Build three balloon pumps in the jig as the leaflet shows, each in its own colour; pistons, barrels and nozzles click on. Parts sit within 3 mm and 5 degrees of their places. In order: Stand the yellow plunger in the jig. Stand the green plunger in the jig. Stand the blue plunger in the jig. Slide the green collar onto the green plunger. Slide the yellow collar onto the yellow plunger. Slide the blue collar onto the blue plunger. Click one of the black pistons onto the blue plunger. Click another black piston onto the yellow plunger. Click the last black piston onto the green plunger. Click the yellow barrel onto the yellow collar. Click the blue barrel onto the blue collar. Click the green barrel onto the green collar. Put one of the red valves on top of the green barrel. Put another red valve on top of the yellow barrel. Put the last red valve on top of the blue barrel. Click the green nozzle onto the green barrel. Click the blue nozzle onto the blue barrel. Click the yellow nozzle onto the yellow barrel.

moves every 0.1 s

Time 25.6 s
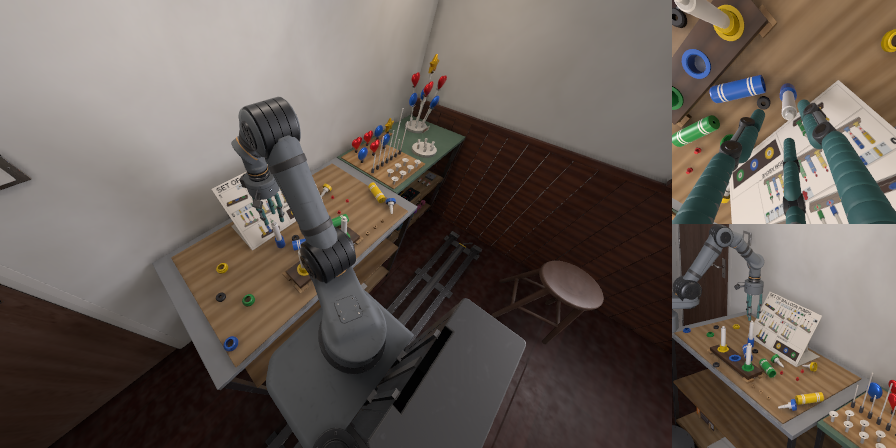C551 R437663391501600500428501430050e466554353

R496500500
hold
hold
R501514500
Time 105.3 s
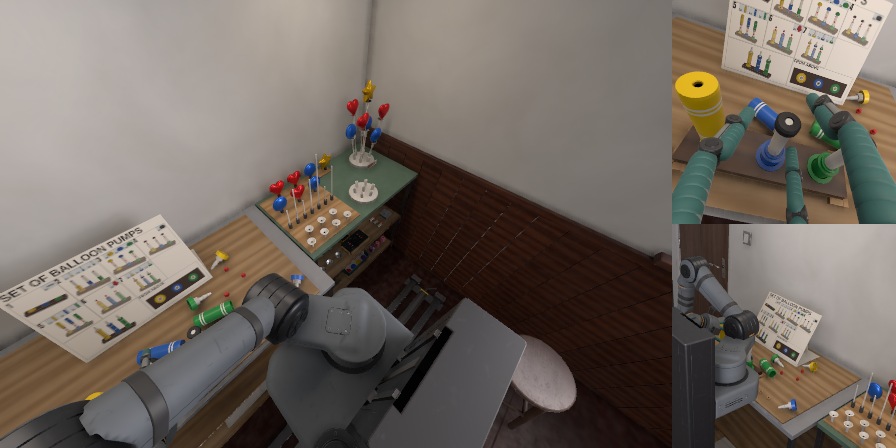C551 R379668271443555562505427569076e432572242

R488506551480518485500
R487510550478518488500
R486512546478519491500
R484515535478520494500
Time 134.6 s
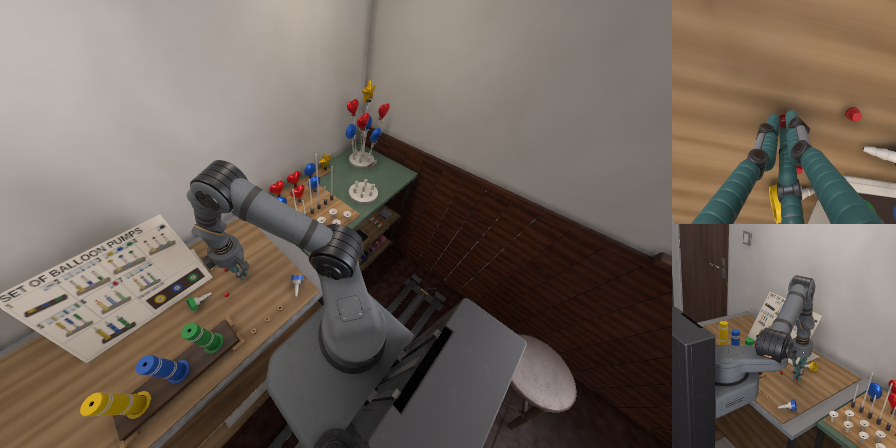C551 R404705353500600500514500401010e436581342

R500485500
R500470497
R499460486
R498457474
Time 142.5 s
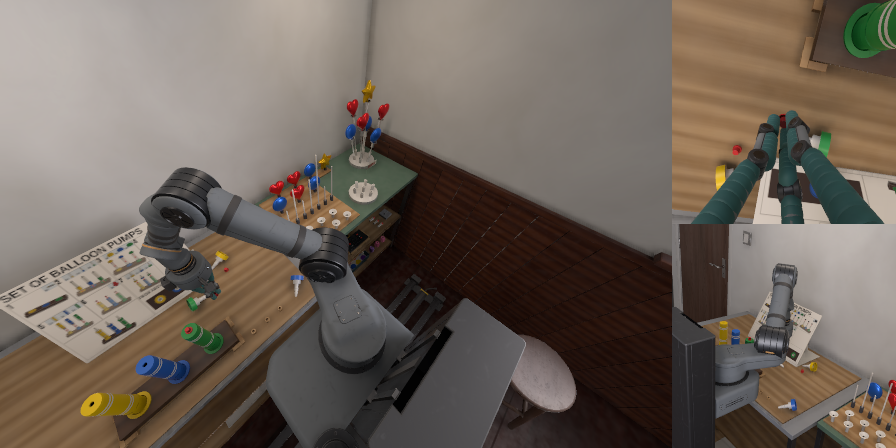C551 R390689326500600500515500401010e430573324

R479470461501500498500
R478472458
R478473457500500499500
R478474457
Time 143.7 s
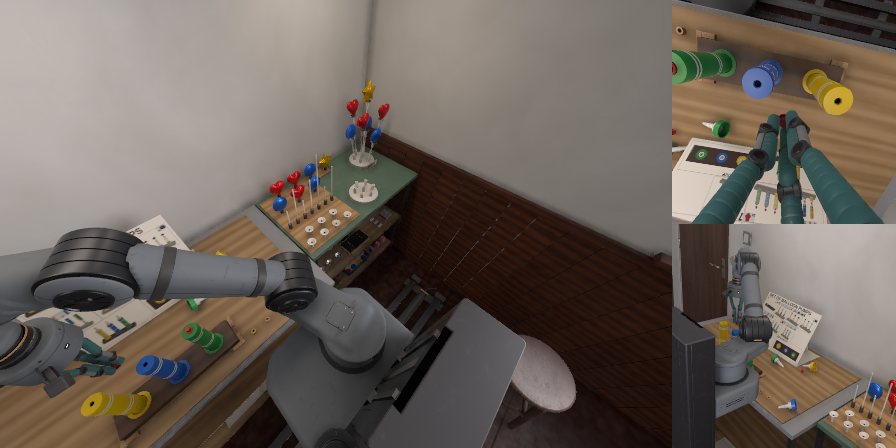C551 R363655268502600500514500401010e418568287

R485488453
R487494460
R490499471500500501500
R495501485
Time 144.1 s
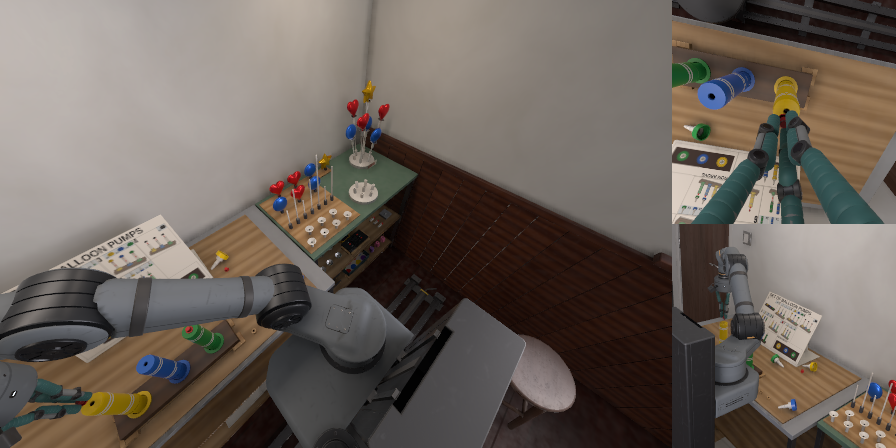C551 R358653253500600501514501401010e413572274

hold
hold
hold
R500507500
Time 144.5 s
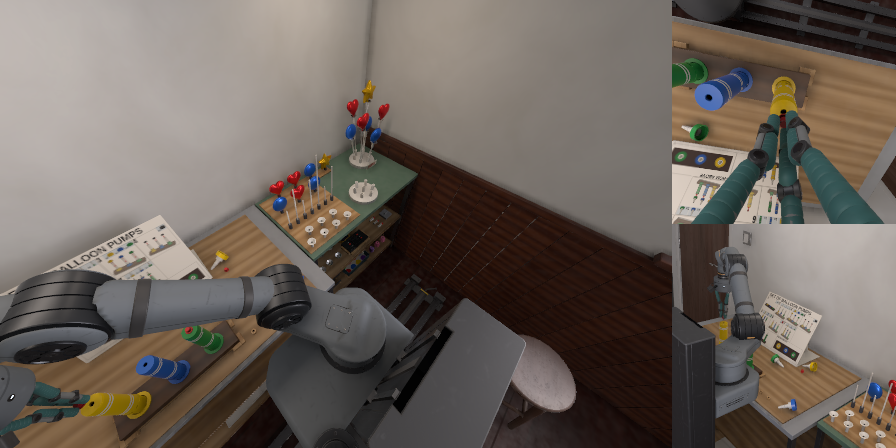C551 R358653253500600500514501401010e413572273

R500512500
R500513500
R500511500
R500510500
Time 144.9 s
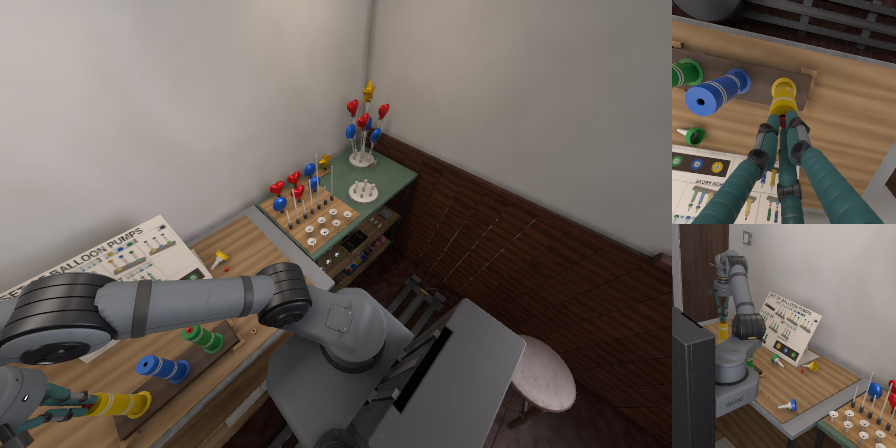C551 R358659253500600501514501401010e412574273

R500509500
R500507500
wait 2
R500503501
R500502501500500500511
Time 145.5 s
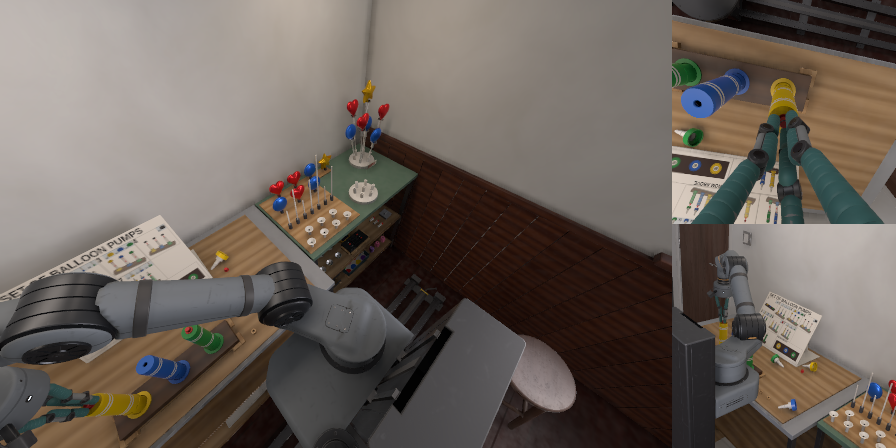C551 R358660252499600500514500401010e412574273

R500501501
hold
R500500500
R500498500500500500508
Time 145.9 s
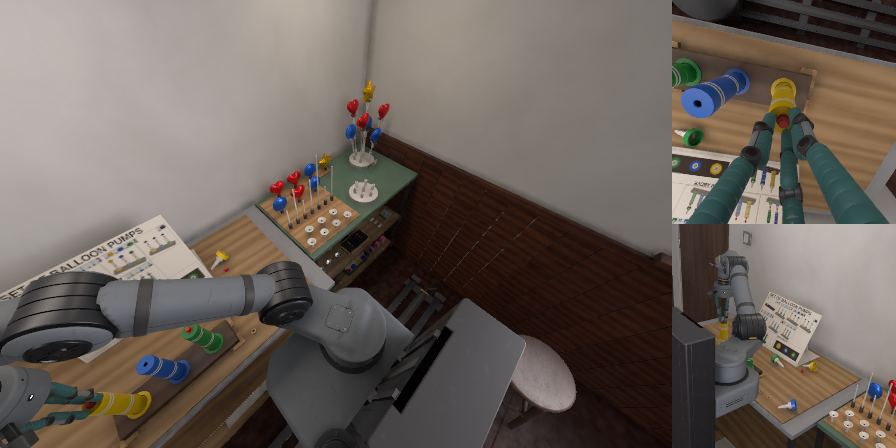C551 R358660253499600500514500401021e413574274

R501488502
R502479506
R504481517e506492513
R507491529499500499500
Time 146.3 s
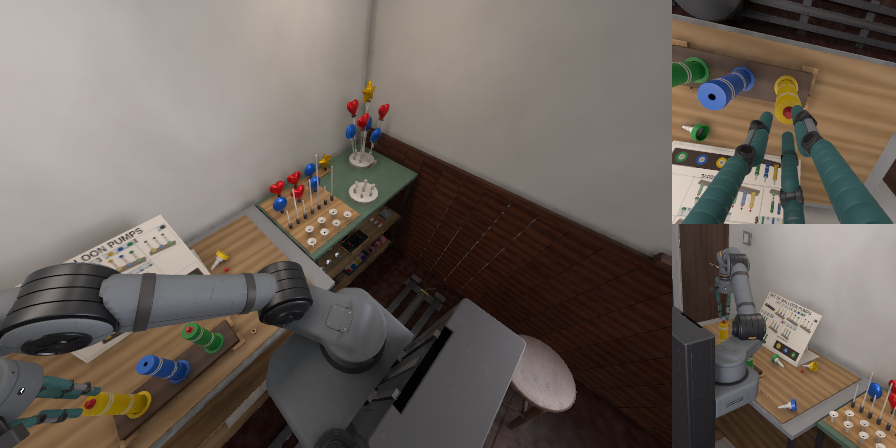C551 R359653256499600500514501401029e414571277

R509502541499500498500
R510511548
R511516548500500498500
R511518548
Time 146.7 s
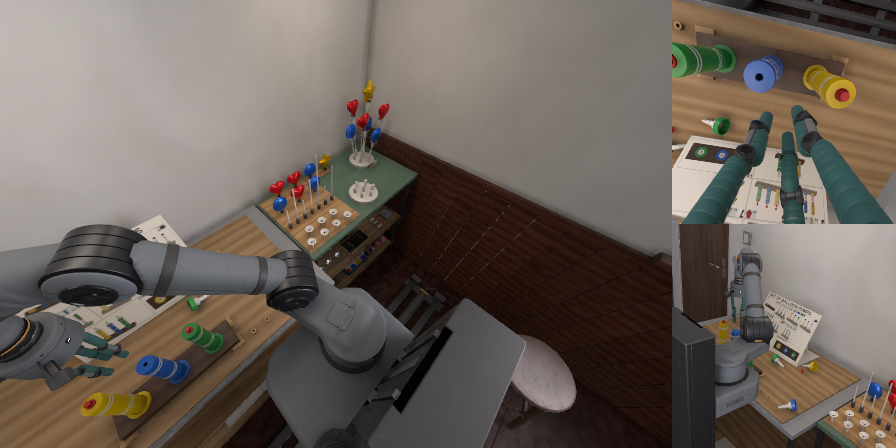C551 R363657275501600499514499401029e418568290

R511519548500500499500
R511520548500499499500
R511519548
R511519548500500499500
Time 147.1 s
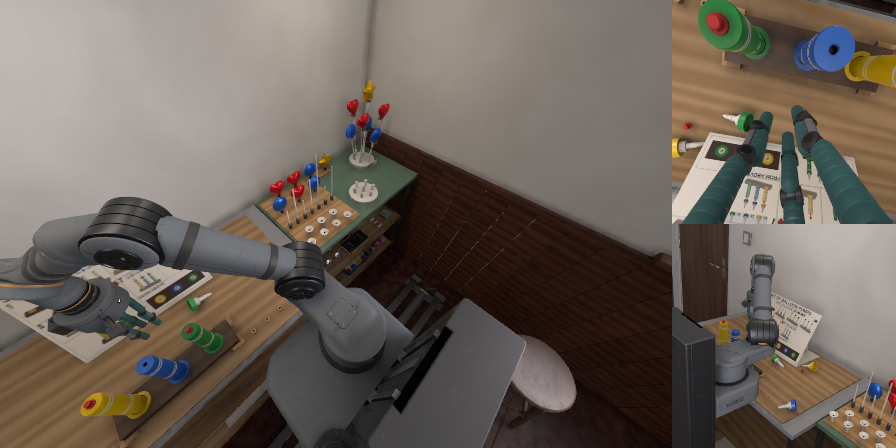C551 R368665296502600499515499401029e421568303

R511520548
R511521547
R512520547
R512519547
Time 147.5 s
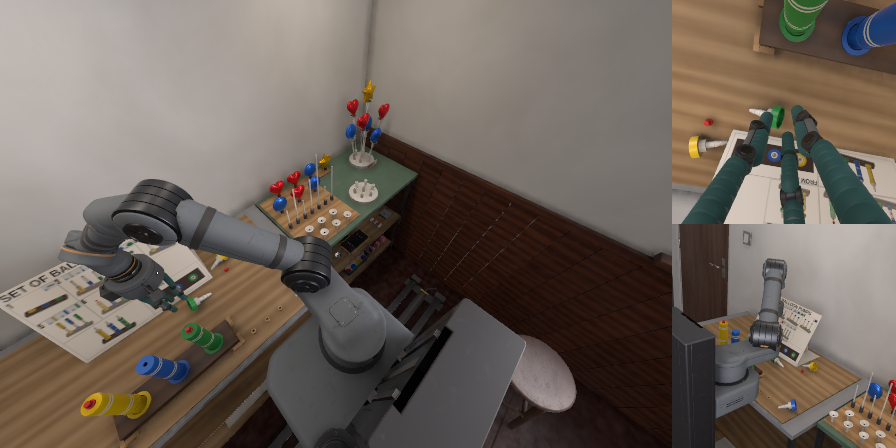C551 R373674317503600499515499401029e423571316

R512520547
R512520547500500501500
R513520548
R513520547501501502500
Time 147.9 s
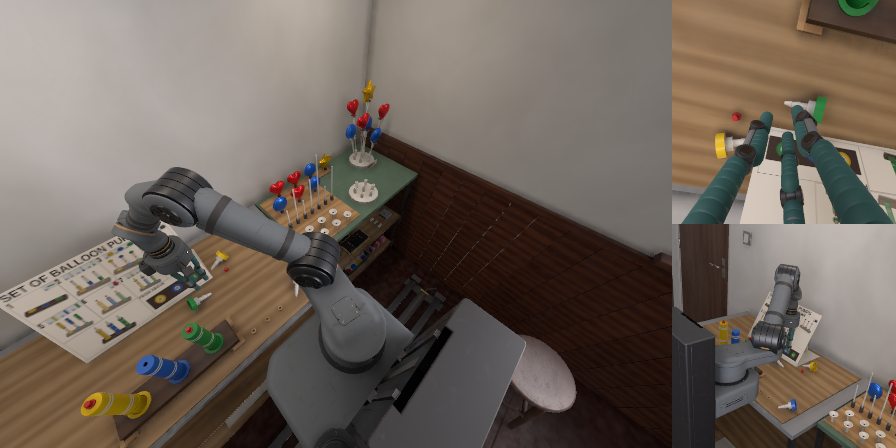C551 R379683338503600499515499401029e425575329

R512520546
R512519544501500502500
R510515536
R507511526
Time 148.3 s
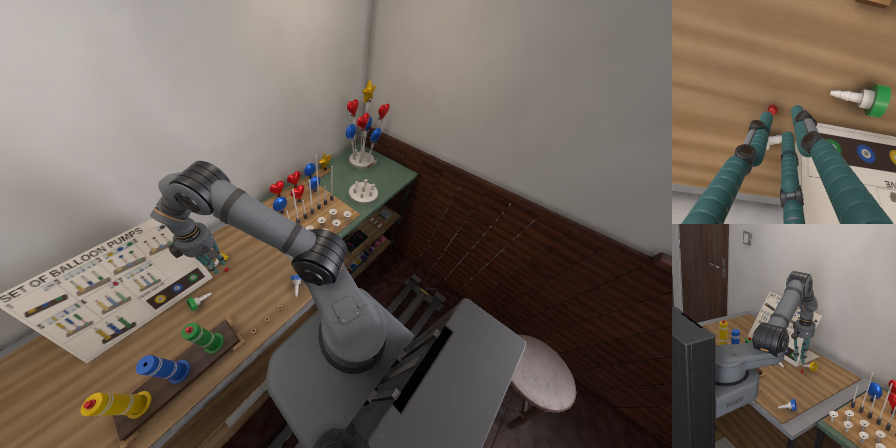C551 R385691356500600500515500401029e428580340

R503505513
R501502504
hold
hold
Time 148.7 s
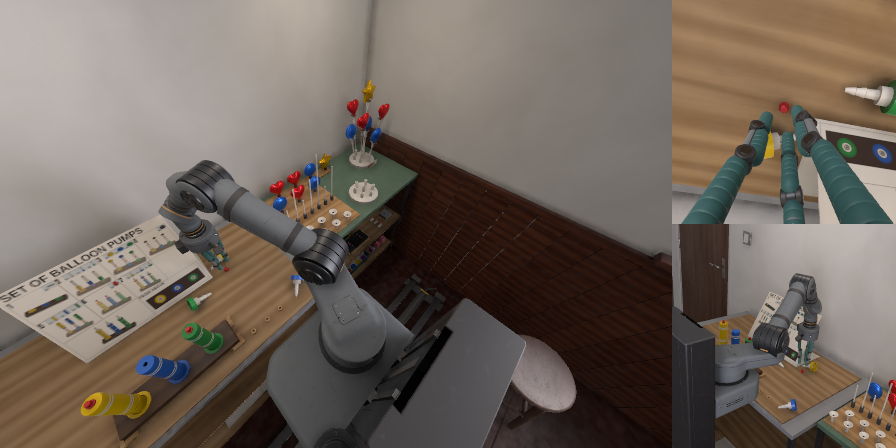C551 R385693360500600500515500401029e428581342

R500509499
R500519499
R500523500e497518503
R500521500
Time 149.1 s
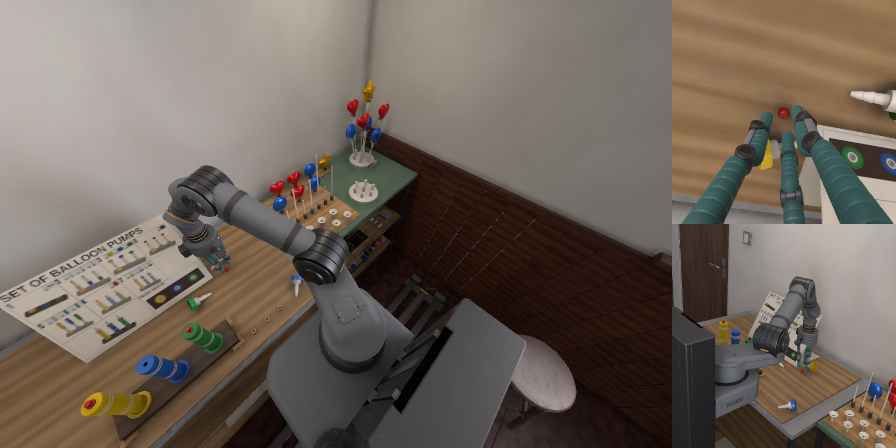C551 R386699360500600500515500401029e427586343

R500517500
R500512500
R500507500
hold
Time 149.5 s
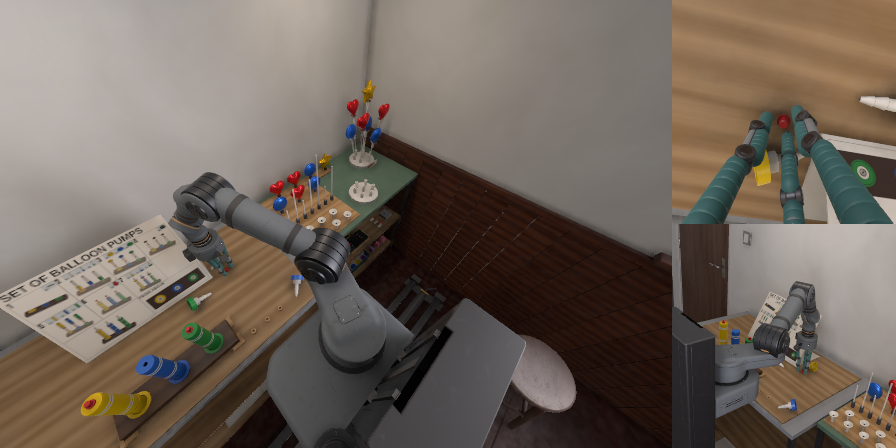C551 R386705360500600500514500401029e426590344

hold
hold
R500500500500500500471
hold
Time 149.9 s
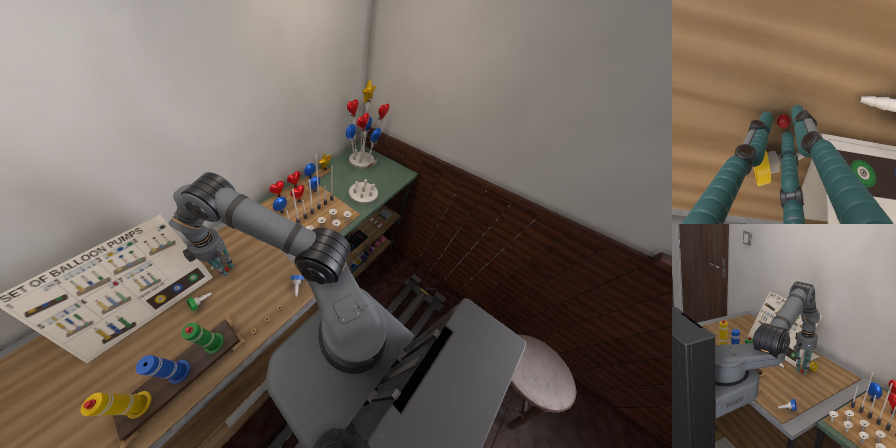C551 R386705360500600500514500401028e426590344

hold
hold
hold
hold
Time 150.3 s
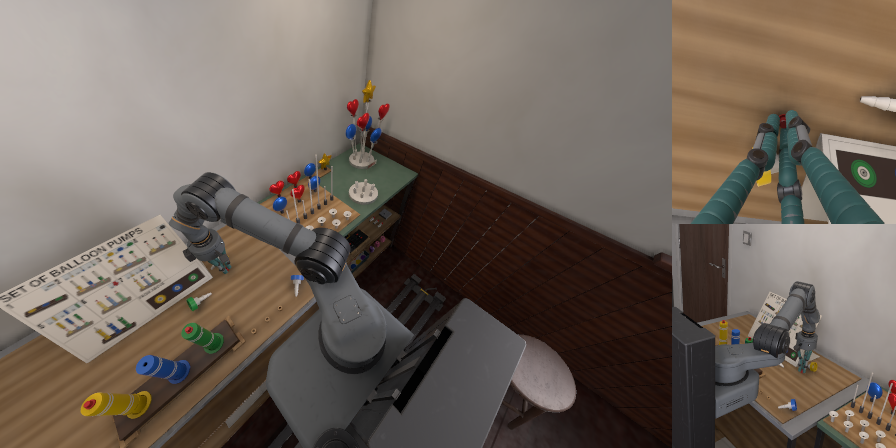C551 R386705360500600500514500401011e426590344

hold
hold
hold
hold
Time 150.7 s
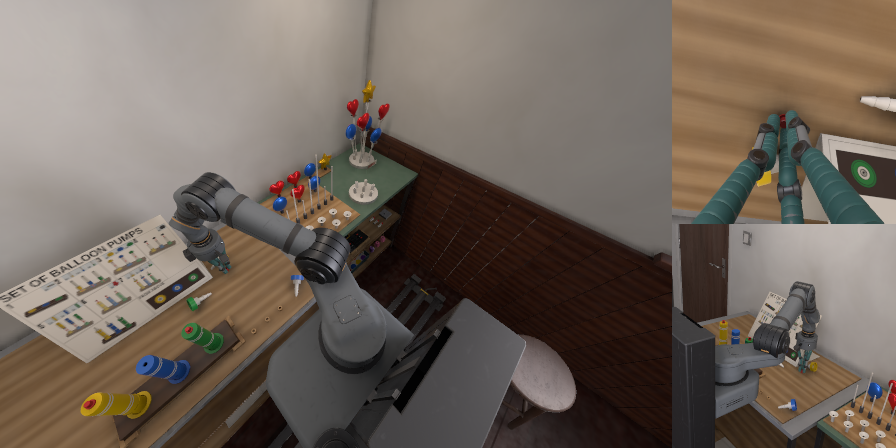C551 R386705360500600500514500401010e426590344

R500485499
R500471497
R499463486
R498463473
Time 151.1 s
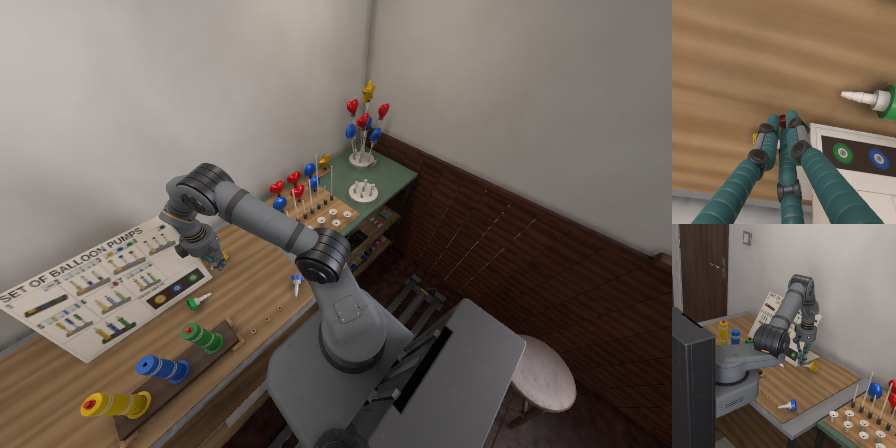C551 R385692356499600500514500401010e428582341

R496466461500500498500
R496470455
R496473453
R496474452
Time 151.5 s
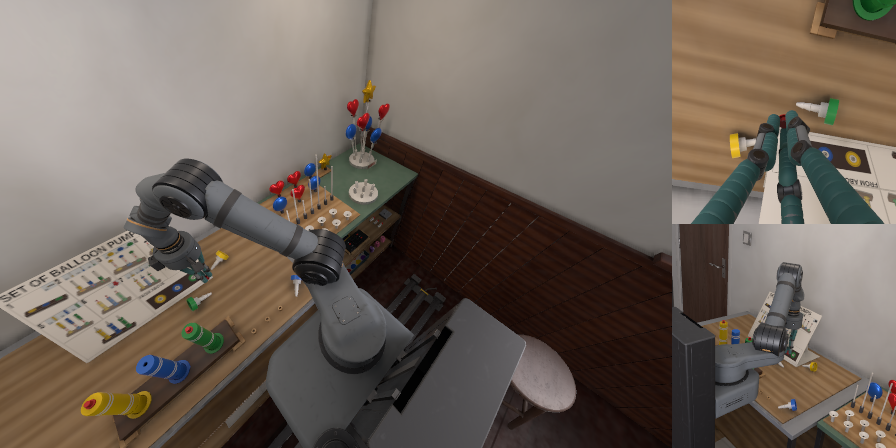C551 R383679337500600501514501401010e430571329

R496475452
R495475451500500499500
R496476451
R496476451
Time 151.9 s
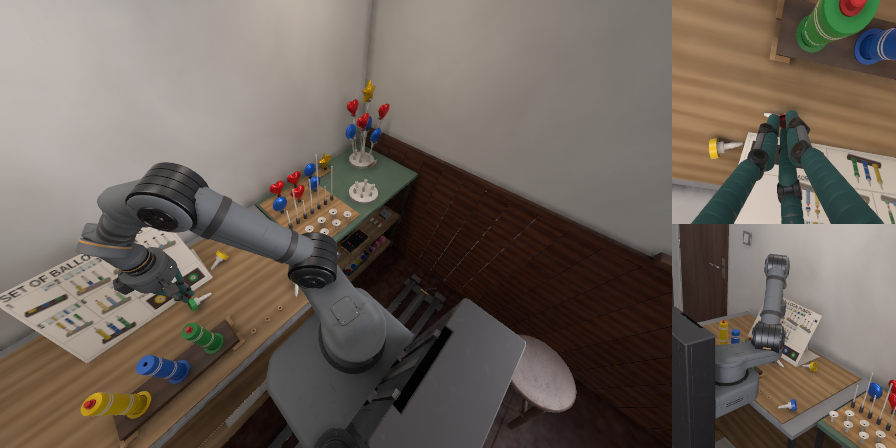C551 R381668315501600501514501401010e431564316

R497476452
R497476452
R497477451
R497479450
